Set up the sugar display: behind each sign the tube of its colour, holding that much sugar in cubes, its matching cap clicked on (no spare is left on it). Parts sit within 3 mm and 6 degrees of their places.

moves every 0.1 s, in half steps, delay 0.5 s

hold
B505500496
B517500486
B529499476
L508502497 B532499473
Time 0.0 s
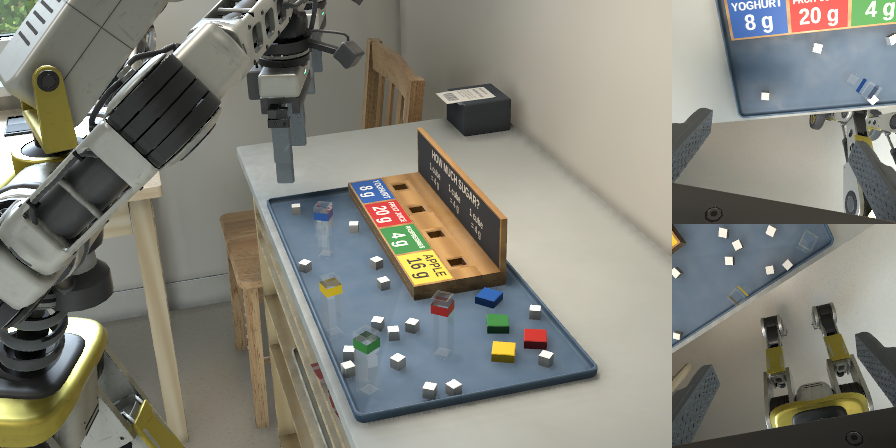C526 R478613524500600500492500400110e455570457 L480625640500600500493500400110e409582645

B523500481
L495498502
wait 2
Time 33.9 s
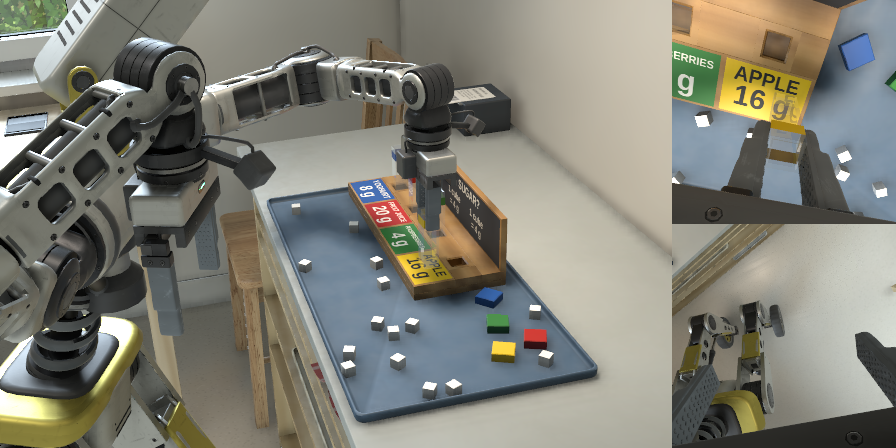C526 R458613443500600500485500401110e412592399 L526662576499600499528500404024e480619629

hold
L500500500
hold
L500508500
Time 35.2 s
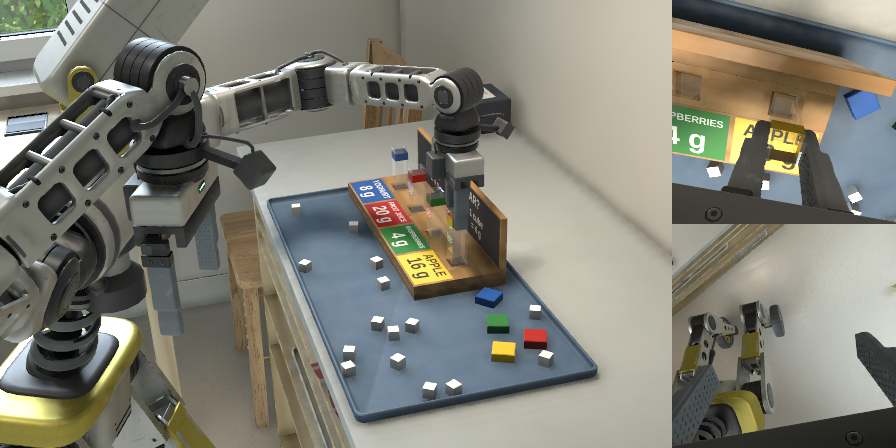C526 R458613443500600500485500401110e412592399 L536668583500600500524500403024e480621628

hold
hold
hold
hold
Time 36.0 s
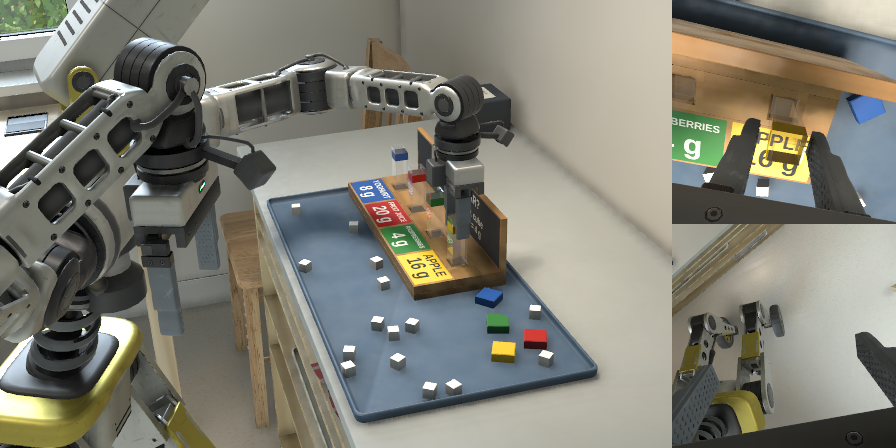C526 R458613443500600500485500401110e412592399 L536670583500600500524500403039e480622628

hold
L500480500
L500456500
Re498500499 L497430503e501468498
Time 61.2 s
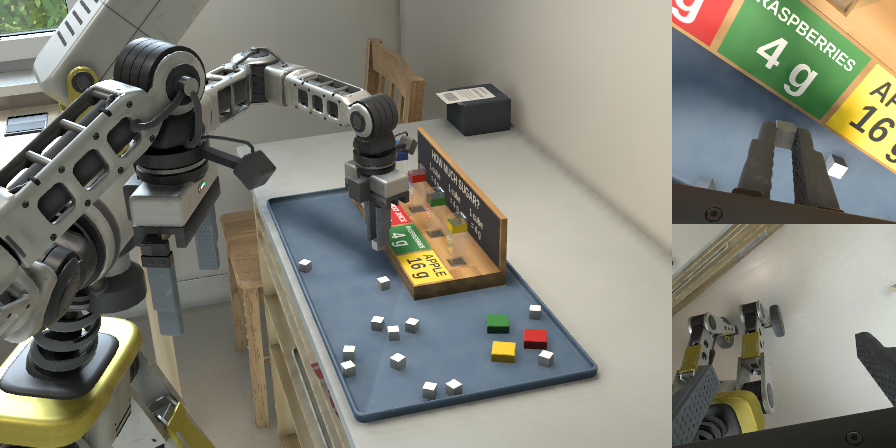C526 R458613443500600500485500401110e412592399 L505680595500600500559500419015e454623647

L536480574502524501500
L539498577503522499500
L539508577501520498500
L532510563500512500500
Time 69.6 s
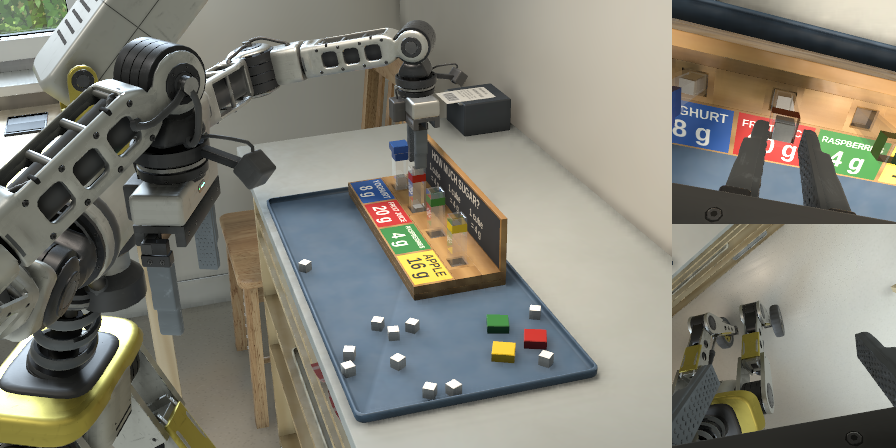C526 R458613443500600500485500401110e412592399 L524663633500600500524500403025e454620647

L496480490500500500507
L491482466
L486488440500502500500
L481494416500508500500
L478496399500512500500
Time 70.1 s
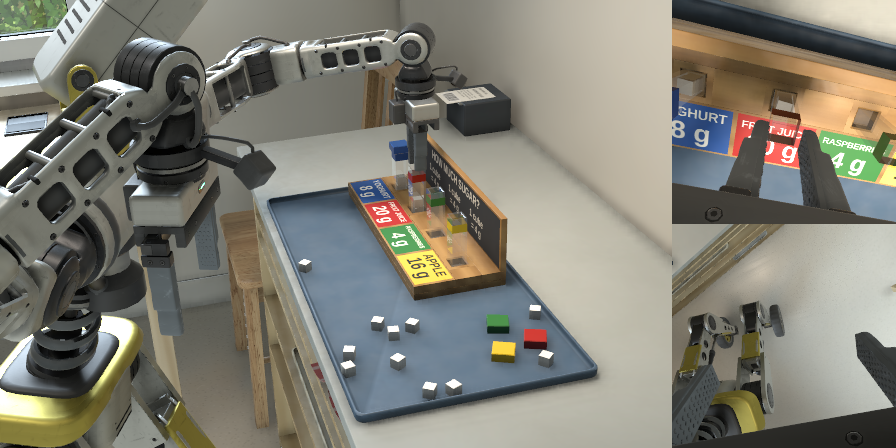C526 R458613443500600500485500401110e412592399 L523663633500600500524500403025e453620647

L474498391499520502500
Re500502500 L474500391499526502500e532496485
L474500391500528500500
L475500390500528500500
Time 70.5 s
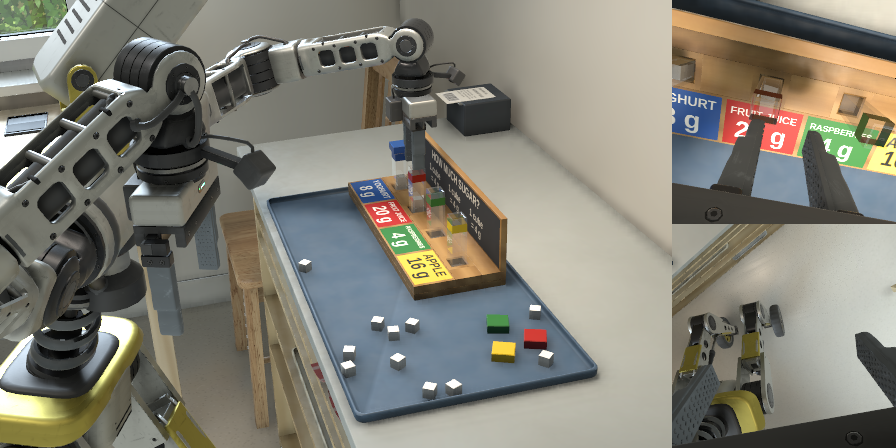C526 R458613443500600500485500401110e412592399 L522660628501600500524500403032e454620647

L473502389499528502500
L474504391497528501500
L474504391498528499500e560500456
L474508391500526500500e564498447
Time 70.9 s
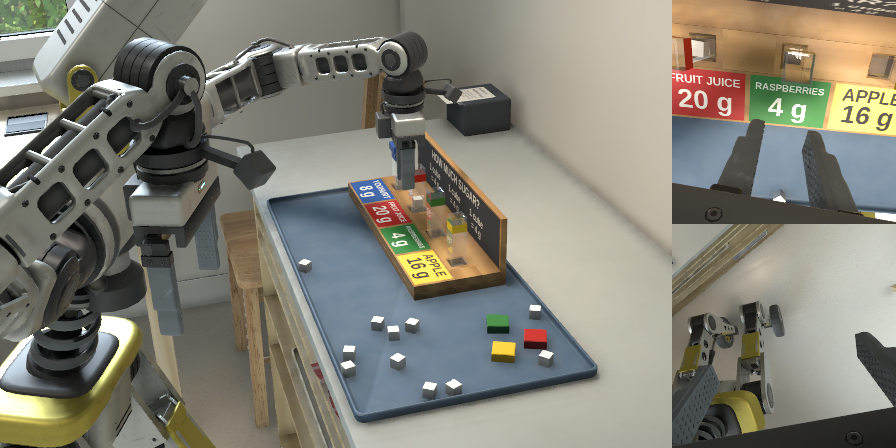C526 R458613443500600500485500401110e412592399 L516659604500600500510500401032e459620645

L476516394500526500500e563500440
L476526398497524501500
L480548413497516501500
L484572430500508500500
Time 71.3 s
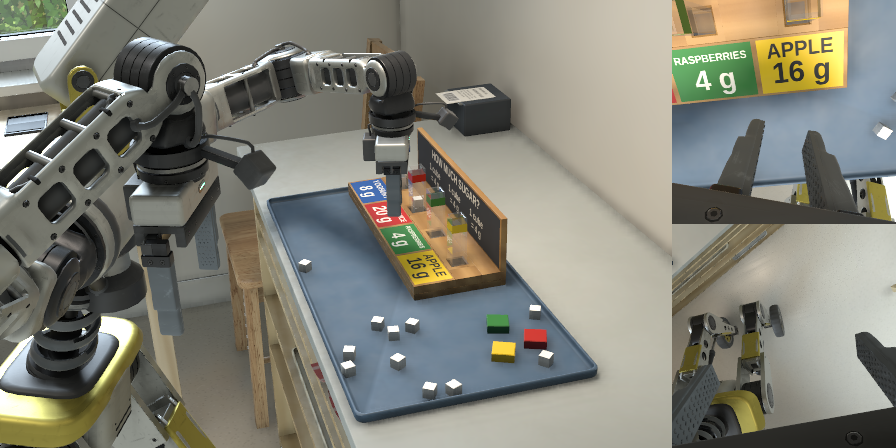C526 R458613443500600500485500401110e412592399 L511660580500600500489500401032e470620638

L491590455
L495594476
L497576492
L499552497
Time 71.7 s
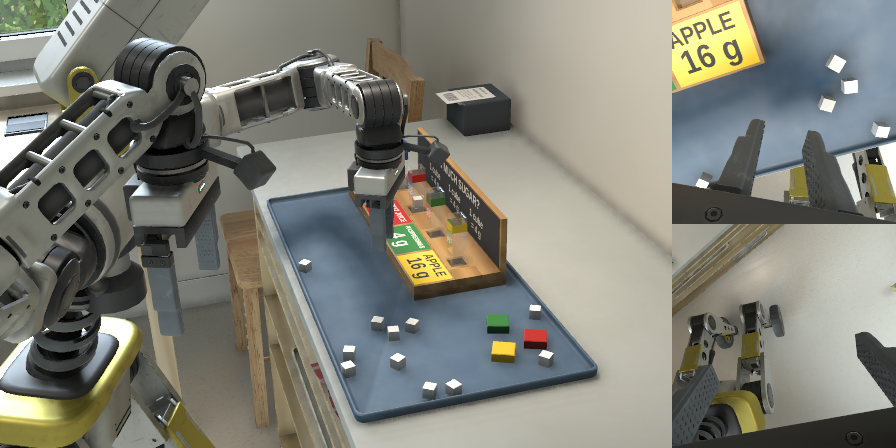C526 R458613443500600500485500401110e412592399 L505663557500600500470500405032e483621625

L500526500
hold
hold
L500500500
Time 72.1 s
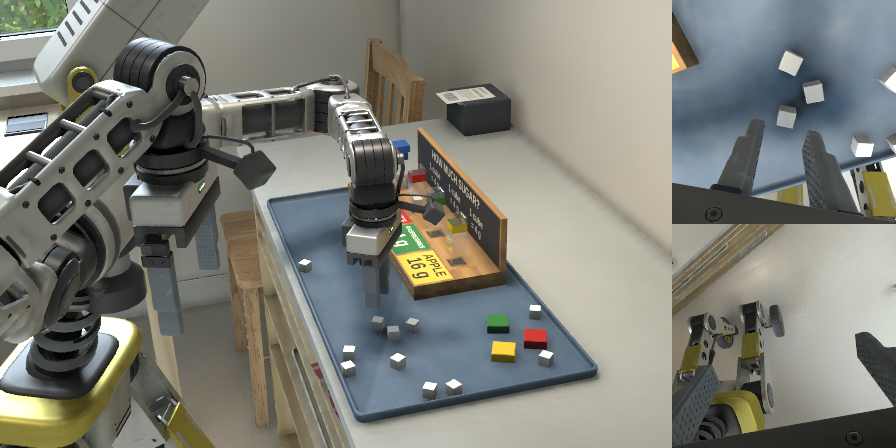C526 R458613443500600500485500401110e412592399 L503678547500600500467500406032e488629617

L500500500500500500480
hold
hold
hold
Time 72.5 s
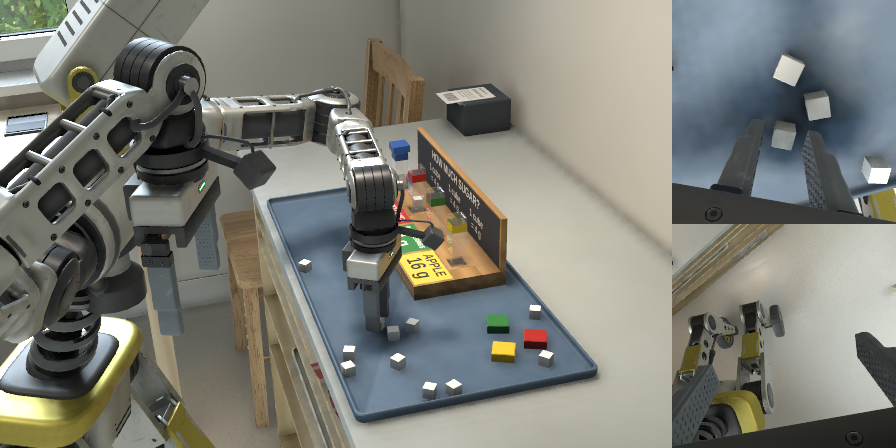C526 R458613443500600500485500401110e412592399 L503688546500600500467500406032e488633617

hold
L500500500500500500496
hold
hold
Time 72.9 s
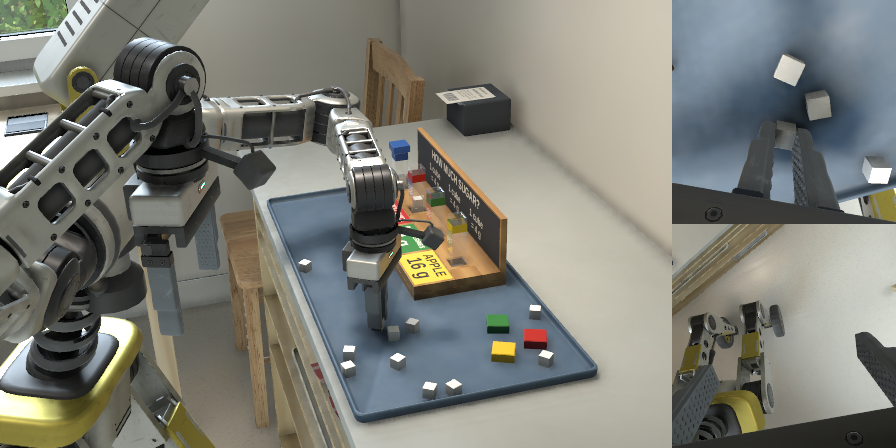C526 R458613443500600500485500401110e412592399 L503688546500600500467500406015e488633617

L502482505
L505466515
L512454544
L517454572500498500500
L522454592500490500500e450470568
L522458601500484500500e441472568
L523460603500478500500e439472561
L523462605502474501500
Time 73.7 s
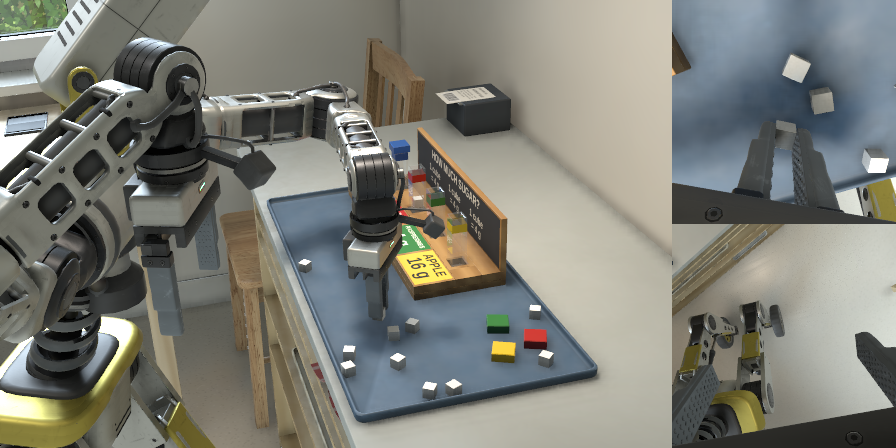C526 R458613443500600500485500401110e412592399 L503683549500600500467500406015e487631618

L524462606502472501500
L525462604500474500500
L525464604500474500500
L523464603500474500500
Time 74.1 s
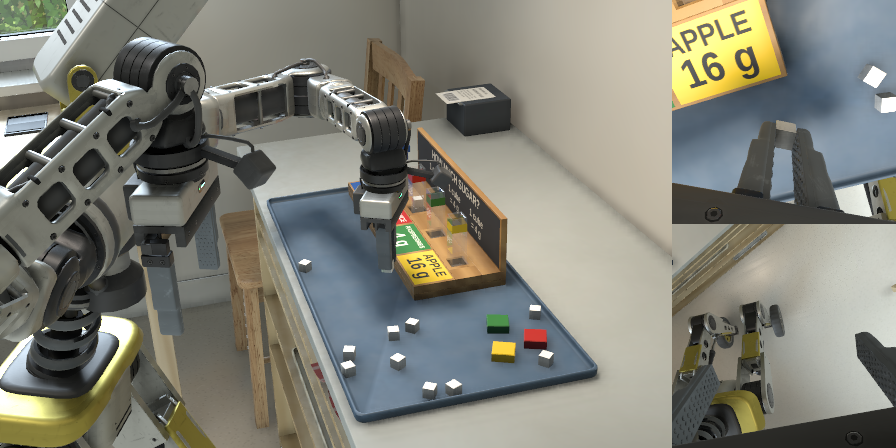C526 R458613443500600500485500401110e412592399 L508674569500600499475500403015e477625631

L523464603502474501500
L522466601502474501500
L520474585501478498500
L517486572501482498500
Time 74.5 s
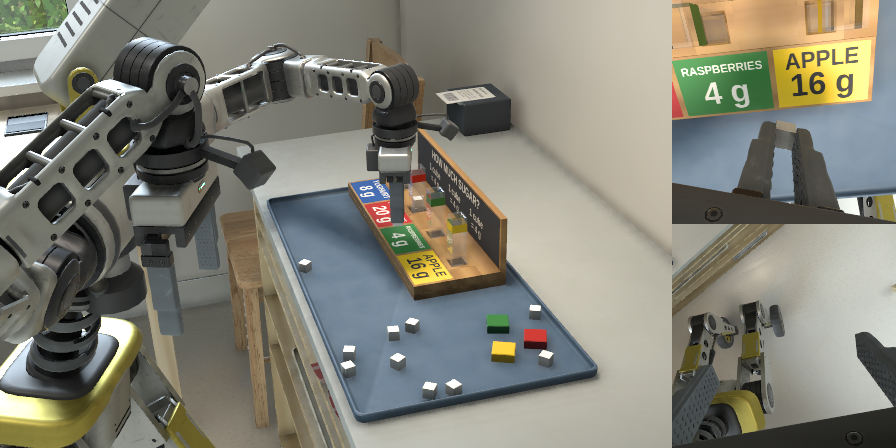C526 R458613443500600500485500401110e412592399 L513665591500600499494499400015e464621642

L517498572502486501500
L518506575502490501500
L516510565500494500500
L512508549501496498500
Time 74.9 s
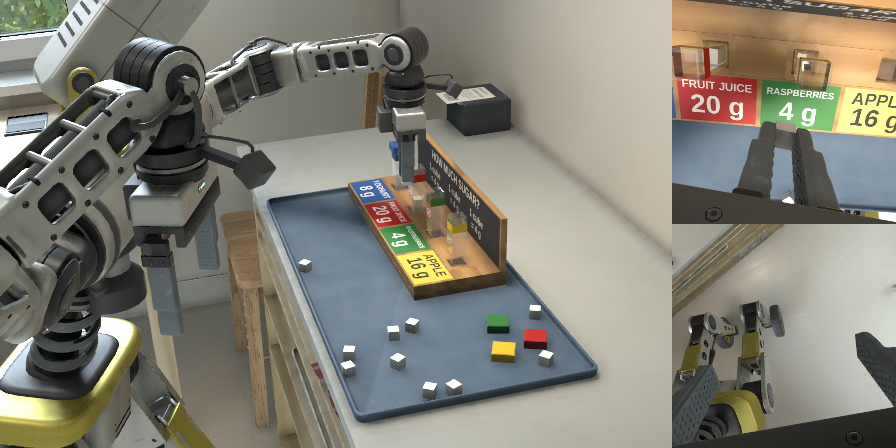C526 R458613443500600500485500401110e412592399 L518659611500600499512499401015e457620646

L507504525
L501502507
hold
hold
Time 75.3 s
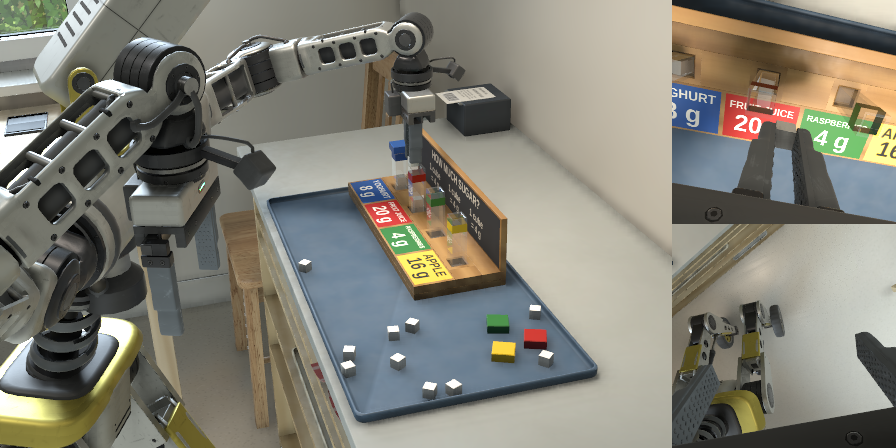C526 R458613443500600500485500401110e412592399 L522658629500600500523500403015e454620647

L501504498
L503510499
L500520500
L500526500500500500510
L500518500
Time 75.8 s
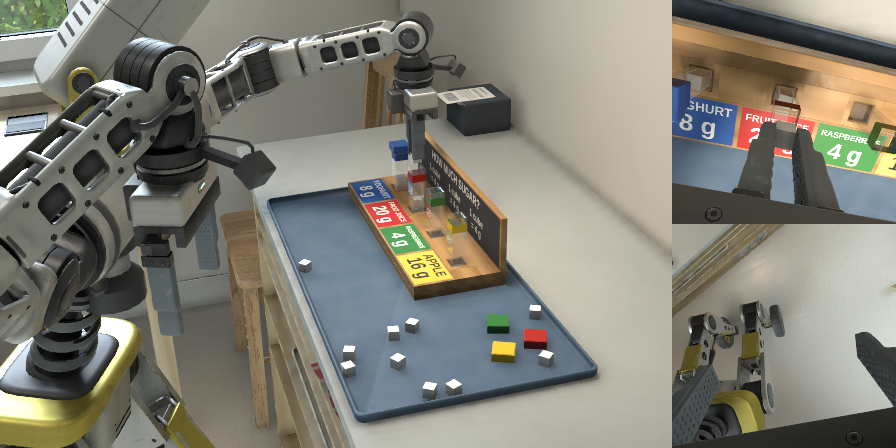C526 R458613443500600500485500401110e412592399 L523658634501600500524500403015e454620647

L500508500
hold
hold
hold
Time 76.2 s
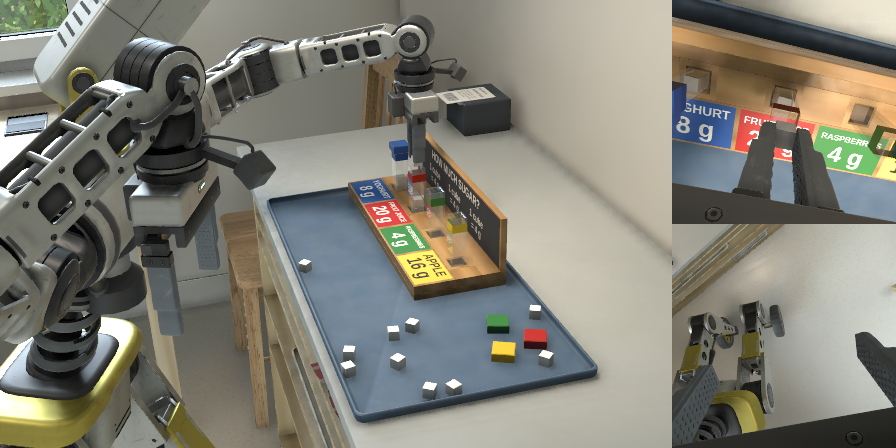C526 R458613443500600500485500401110e412592399 L523661633501600500524500403015e453620647

L501490498e504492500
L499480491500500500507e505492498
L496482468e508496497
L495490441e512500497
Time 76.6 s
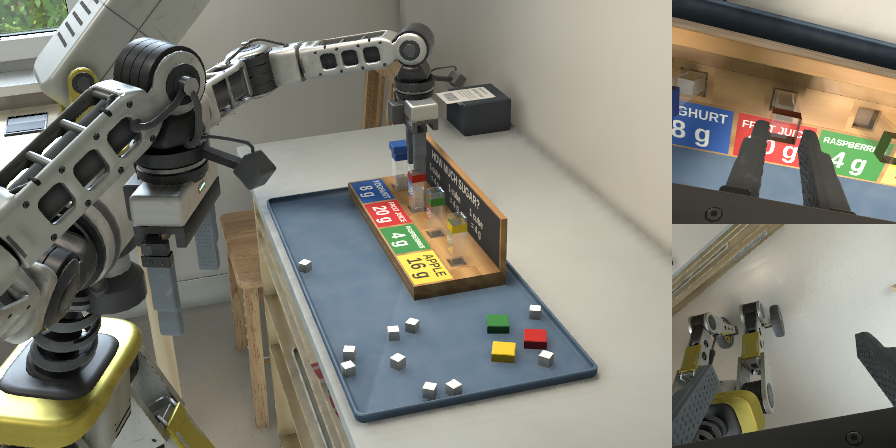C526 R458613443500600500485500401110e412592399 L523663633501600500524500403025e453621647

L494494417500494500500e521498492
L492496401500486500500e529500488
L491498394499476502500e537500485
L492498392499468502500e544500479
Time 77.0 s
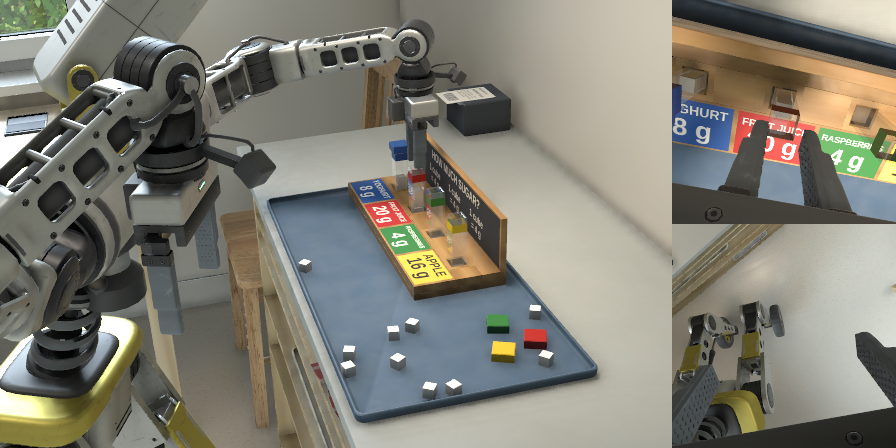C526 R458613443500600500485500401110e412592399 L523661633501600500524500403032e453620647

L492500392500464500500e548500475
L490502391500464500500e552500470
L490502391498464499500e554500464
L492502392498464499500e557500457
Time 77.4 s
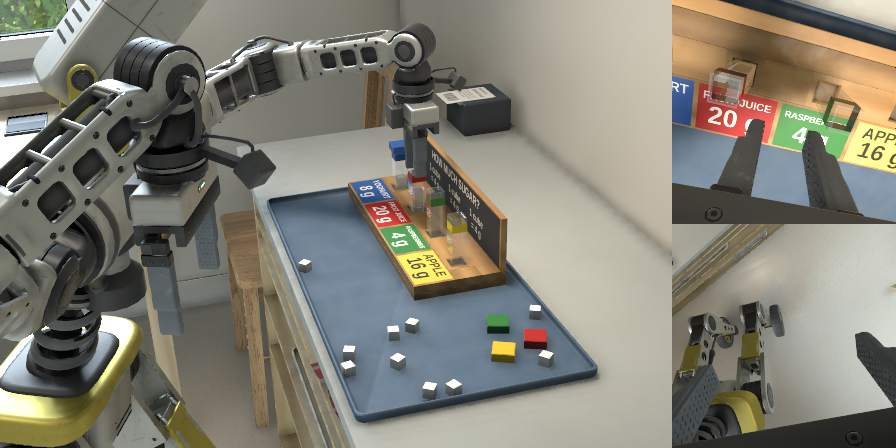C526 R458613443500600500485500401110e412592399 L522660616501600500529500404032e457620646

L492508392500464500500e560502451
L492516392500464500500e558502444
L492528397498464499500
L492538401498466499500
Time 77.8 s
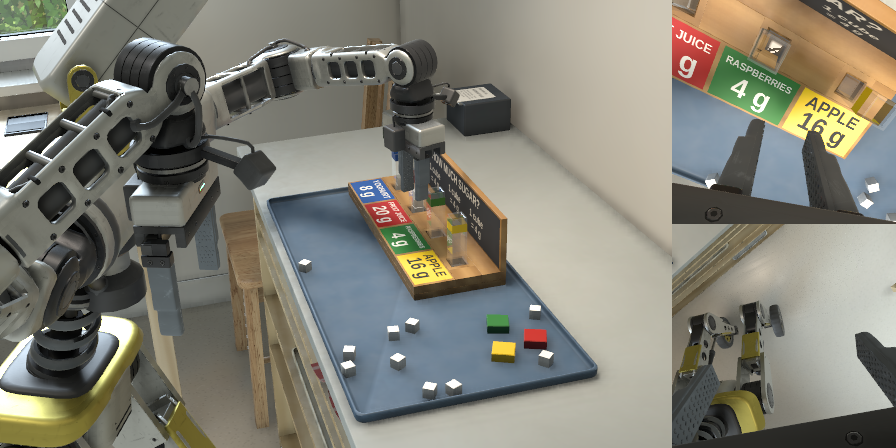C526 R458613443500600500485500401110e412592399 L520660593500600501552500414032e467620640

L492554407500472500500
L494566417500480500500
L495578439
L498582460498496499500
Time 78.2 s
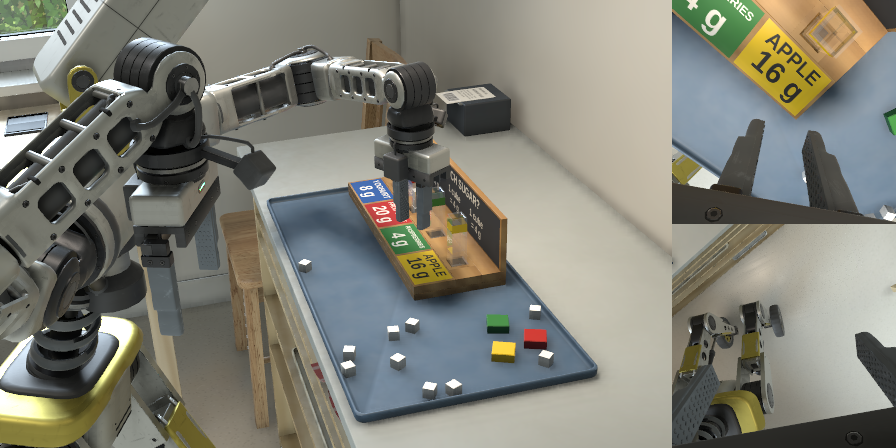C526 R458613443500600500485500401110e412592399 L518661570500600501572500431032e480620629

L498570480e504528486
L499550493e500516496
L500524500
hold
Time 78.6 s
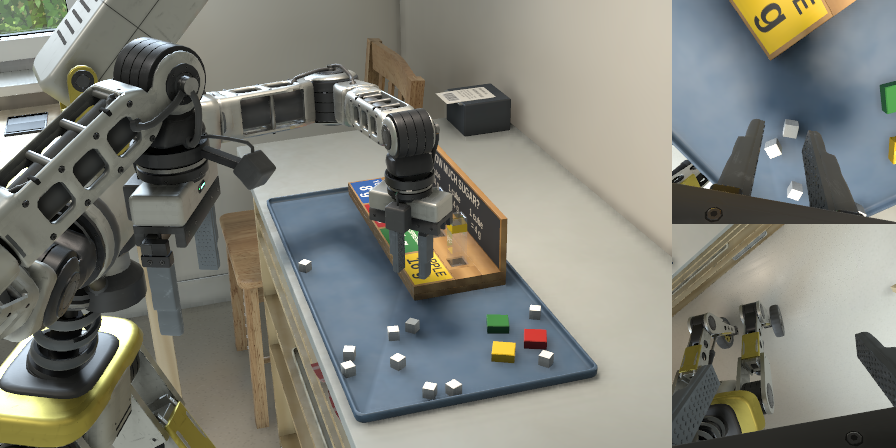C526 R458613443500600500485500401110e412592399 L516670551500600501584500446032e489625616

hold
hold
hold
L500500500500500500480
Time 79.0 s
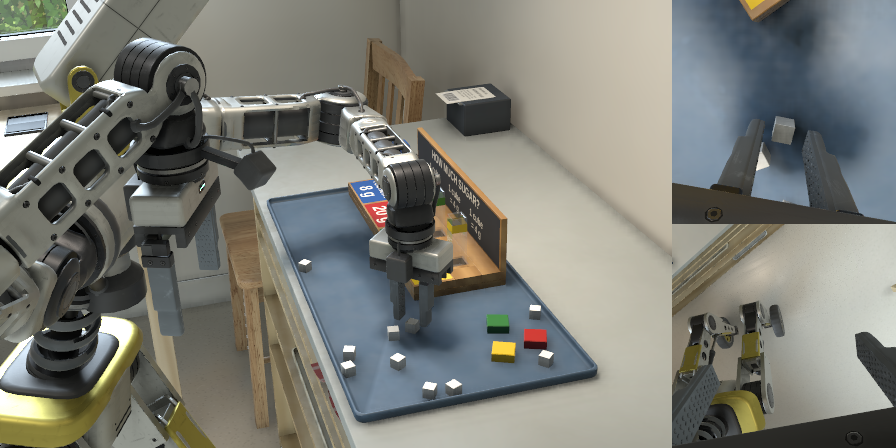C526 R458613443500600500485500401110e412592399 L516687544500600500586500449032e491631611

hold
hold
hold
hold
L500500500500500500496
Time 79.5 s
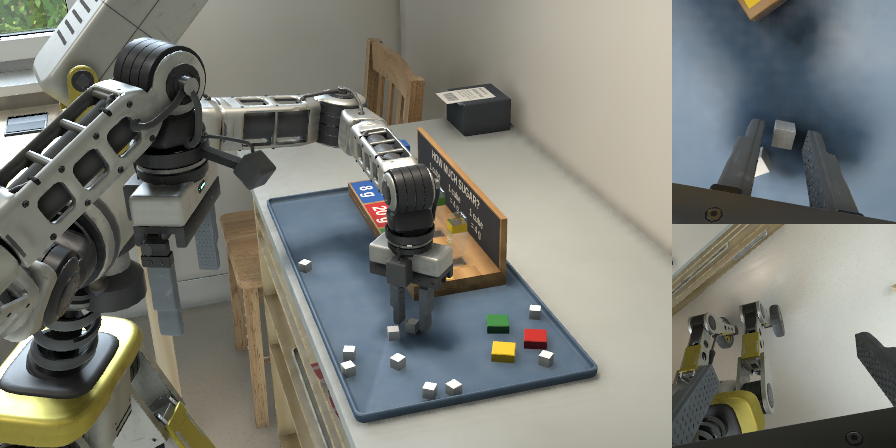C526 R458613443500600500485500401110e412592399 L516688544501600500586500449032e491631612

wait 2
L501484507
L501466518
L503454545500502500500
L506452572500504500500
L508454593499512502500
L508458603501522503500
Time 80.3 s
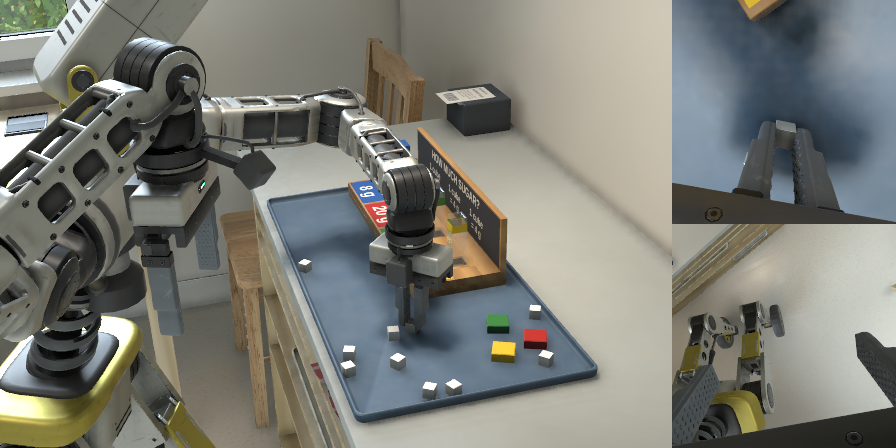C526 R458613443500600500485500401110e412592399 L515688544500600500586500449015e491631612

L509460606502530501500
L509462606500534500500
L508462608500536500500
L508464608500536500500
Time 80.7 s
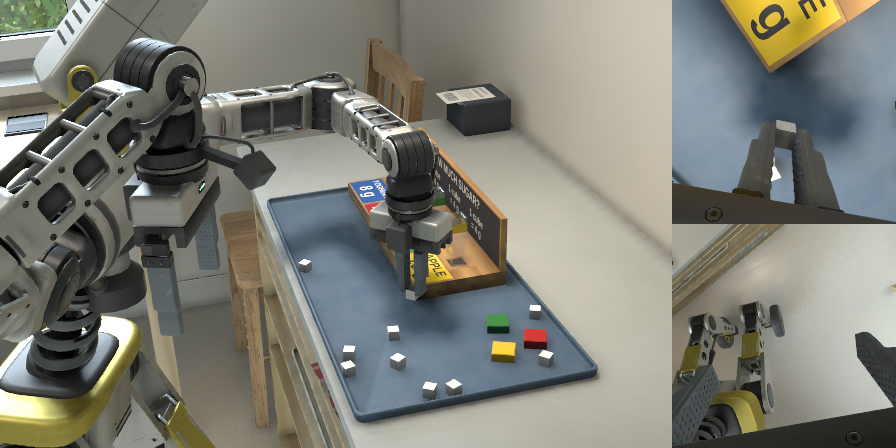C526 R458613443500600500485500401110e412592399 L517678555501600500584499447015e487627619

L511462607500536500500
L509462606502536501500e453482534
L509464606502536501500
L508468603500536500500
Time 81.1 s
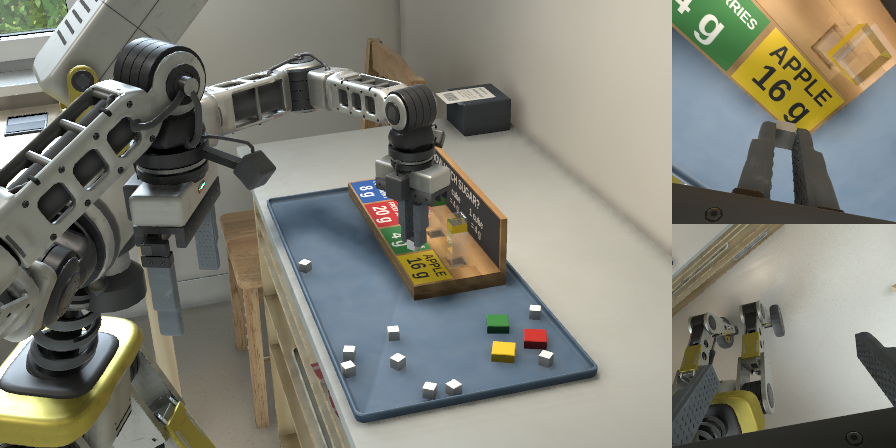C526 R458613443500600500485500401110e412592399 L518669578500600499570499429015e475623633

L508476588501530498500
L507484575503524499500
L508496573502520501500
L507506577500516500500
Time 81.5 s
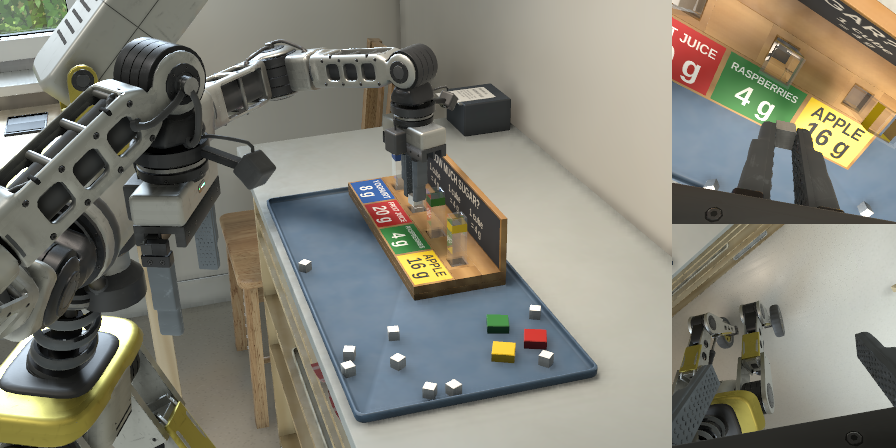C526 R458613443500600500485500401110e412592399 L520661602500600500549500413015e464620642

L504510567500510500500
L502508551
L503506528
hold
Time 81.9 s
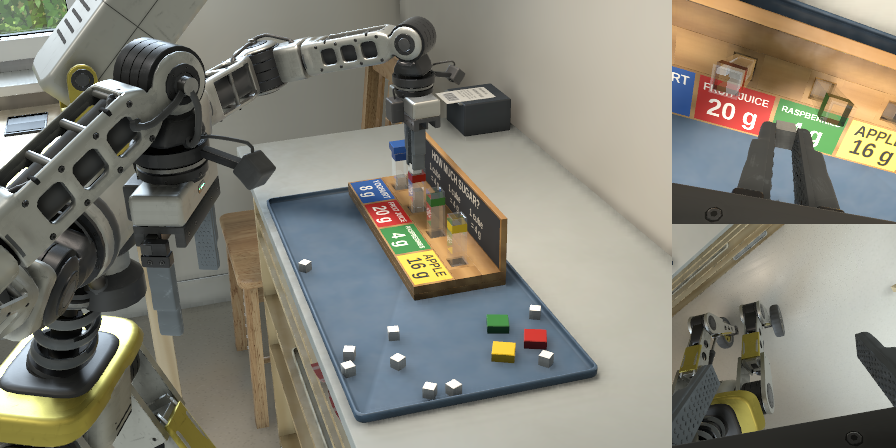C526 R458613443500600500485500401110e412592399 L522657620500600500530500405015e457619646

hold
hold
hold
L501504498
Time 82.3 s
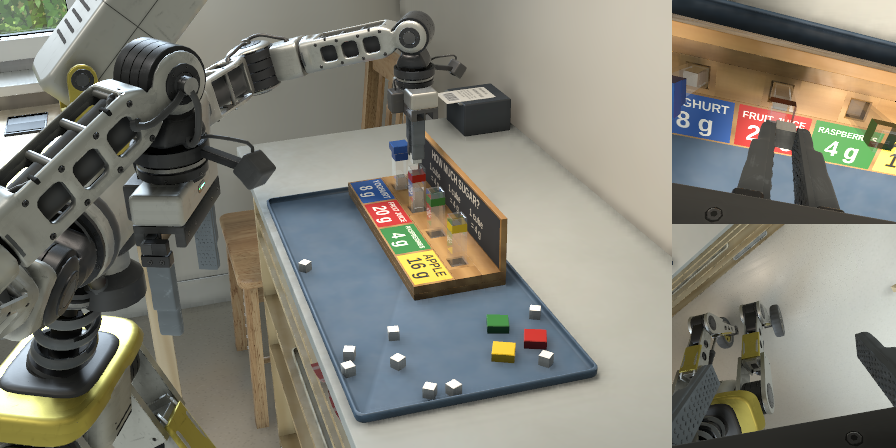C526 R458613443500600500485500401110e412592399 L523658633500600500524500403015e454619647

L501510498
L501520498
L498526499500500500510
L497518501
L499506502
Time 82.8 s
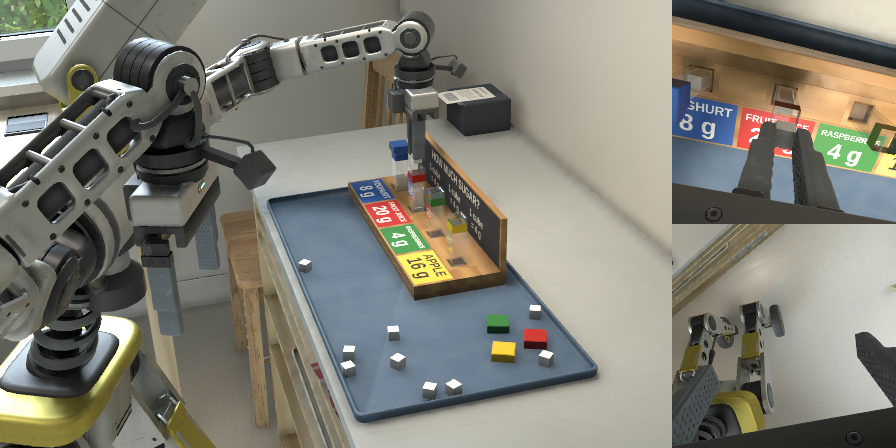C526 R458613443500600500485500401110e412592399 L523659634500600500524500403015e454619647

hold
hold
hold
L500490496
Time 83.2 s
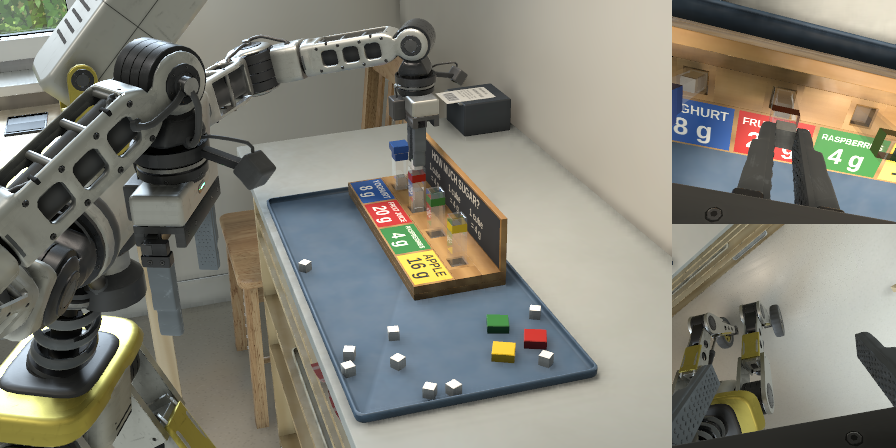C526 R458613443500600500485500401110e412592399 L523662633500600500524500403021e453620647

L498482488500500500507
L496484468
L493492445
L491498420500498500500
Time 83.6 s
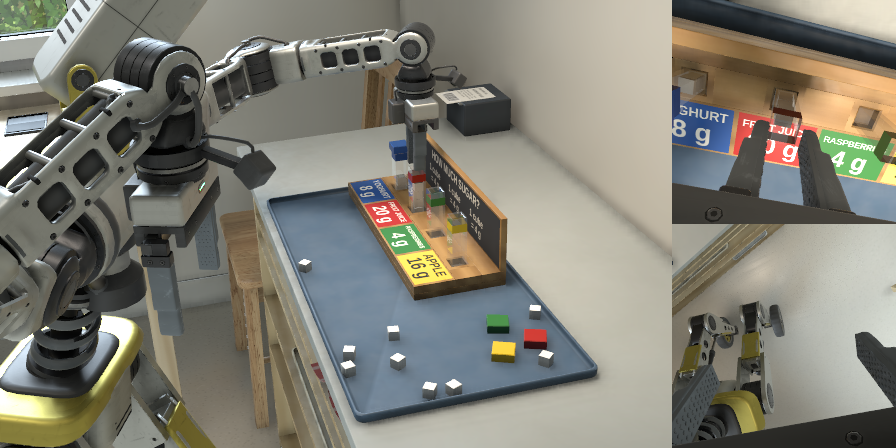C526 R458613443500600500485500401110e412592399 L523663634500600500524500403025e453620647

L489502402500492500500
Re499500502 L486504394500486500500e528496486
L487506392500484500500
L487506392500480500500
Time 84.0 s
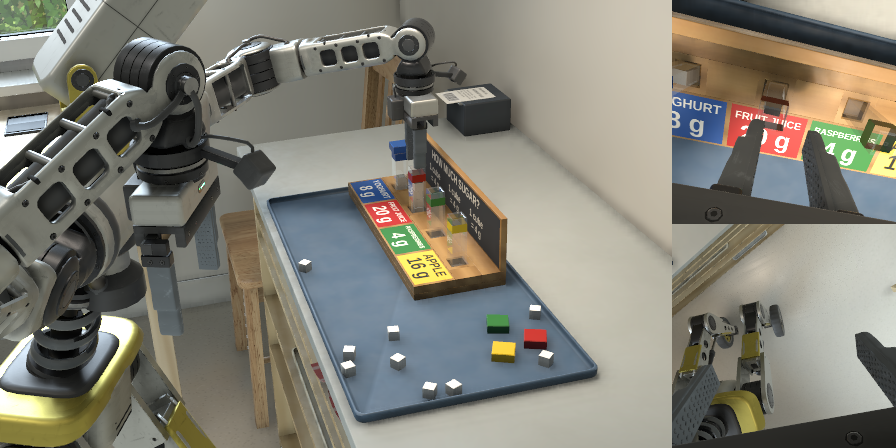C526 R458613443500600500485500401110e412592399 L523660629500600500524500403032e454620647

L487506392499478502500
L487506392497478501500
L487506392498478499500
L486506394500478500500e558498455
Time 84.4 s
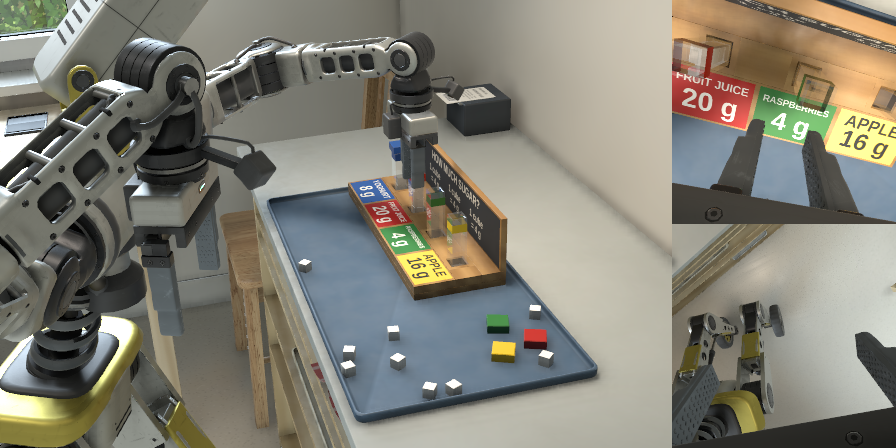C526 R458613443500600500485500401110e412592399 L520661608500600500531500405032e458620645

L486506394500478500500e559496447
L487506392500478500500e560498441
L487506392500478500500
L487506392498478499500
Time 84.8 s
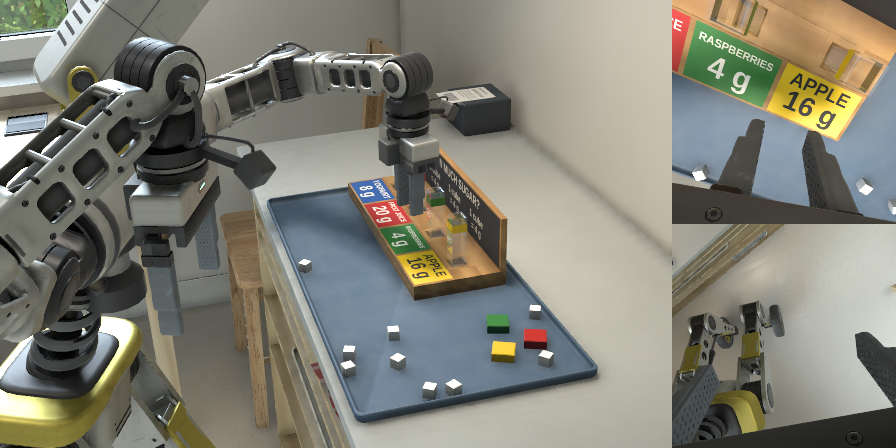C526 R458613443500600500485500401110e412592399 L518662587500600500544500410032e469620639

L487508392498480499500
L486512394498482499500
L487520397500484500500
L489538404500490500500e532510416
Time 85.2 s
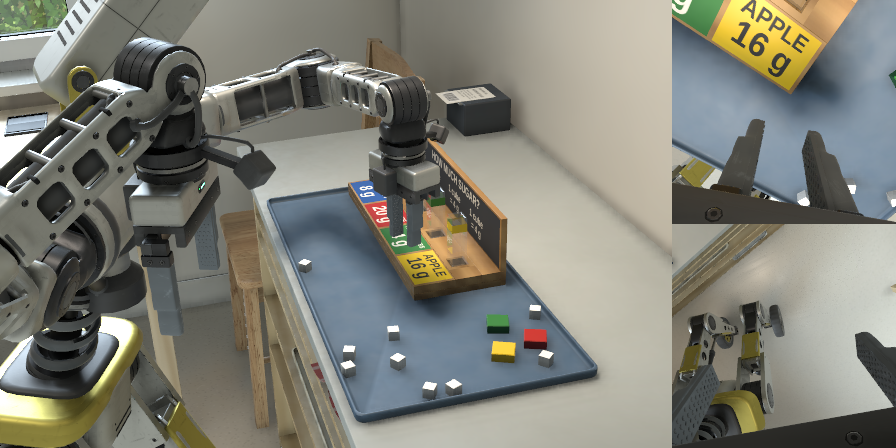C526 R458613443500600500485500401110e412592399 L515663564500600501558500418032e482620627

L490558417
L493576440
L496584464
L498572484
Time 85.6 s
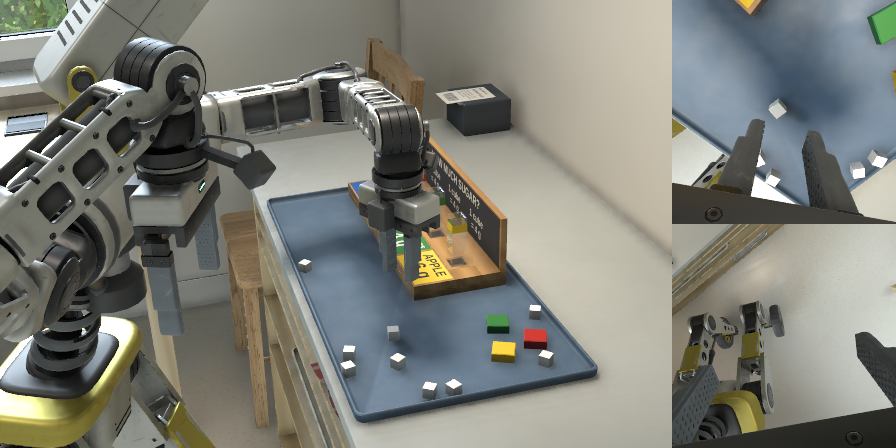C526 R458613443500600500485500401110e412592399 L511666538500600500570500429032e493621610

L500550496
L500524500
hold
L501500503
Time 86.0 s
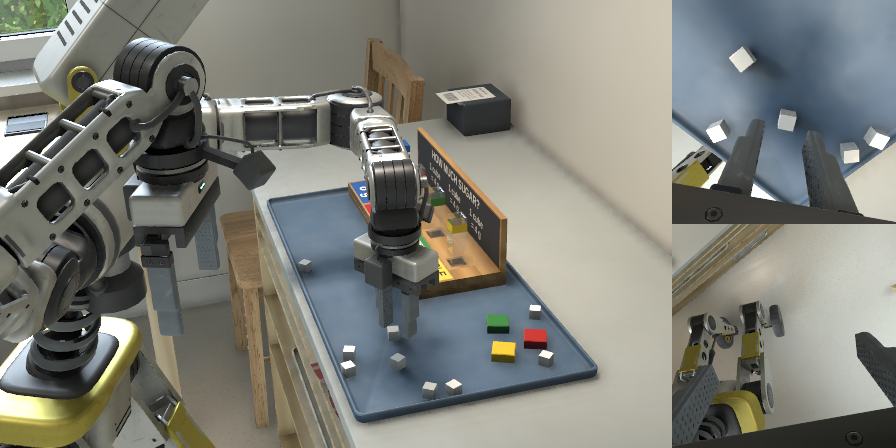C526 R458613443500600500485500401110e412592399 L509679522500600501572500431032e498626594

hold
hold
hold
L500500500500500500480
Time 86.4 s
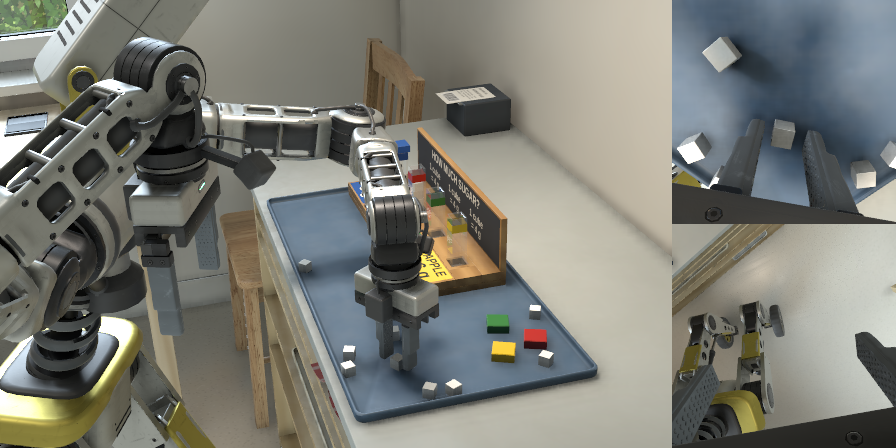C526 R458613443500600500485500401110e412592399 L509688521500600500572500431032e498632592

hold
hold
hold
hold
L500500500500500500496
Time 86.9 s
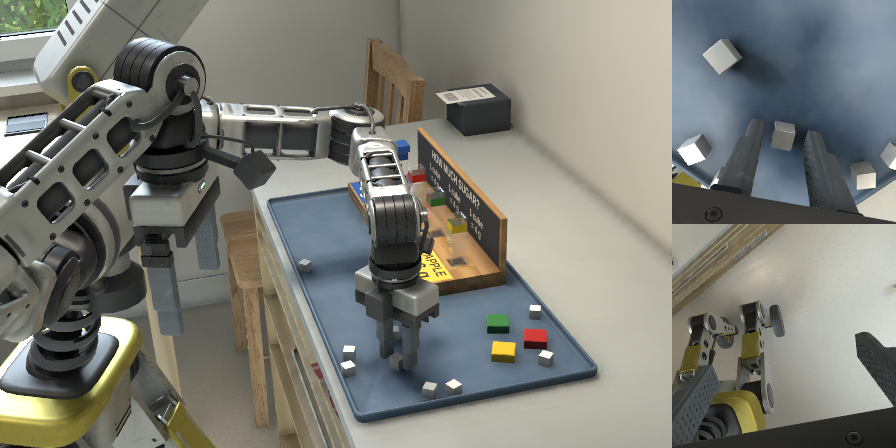C526 R458613443500600500485500401110e412592399 L509688521500600500572500431032e498632592

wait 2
L500484504
L501468513
L505460539
L509460567e486474564
L511462587500504500500e476474581
L511466596500508500500e468478584
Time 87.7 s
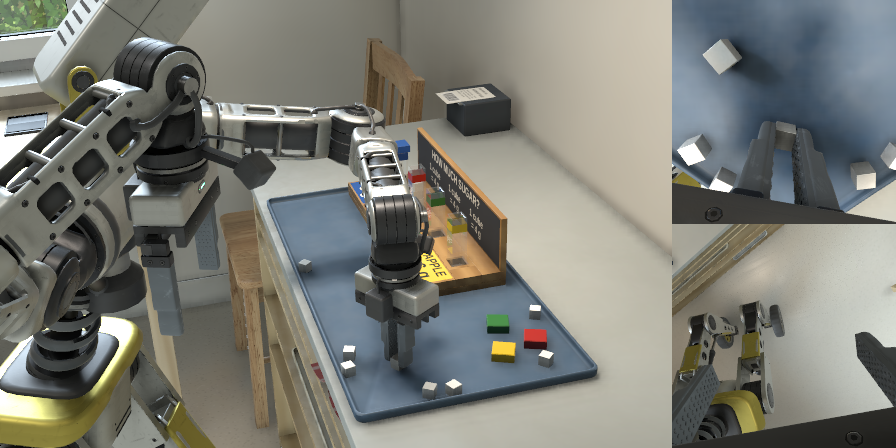C526 R458613443500600500485500401110e412592399 L509688521500600500572500431015e498632592

L512468601501512503500
L513470603501516503500
L513472603500518500500
L513472601500520500500
